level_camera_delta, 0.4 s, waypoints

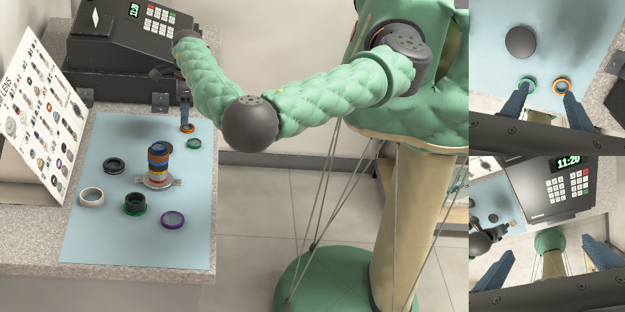R -62 743 1958, 0 100 0, 4 0 100, 110. L -50 1136 1696, 0 100 -1, -8 1 100, 56. Camera 1214, 5 60 80, 100 -8 0

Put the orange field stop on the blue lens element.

R500500500500500500500 L510547537501504500500
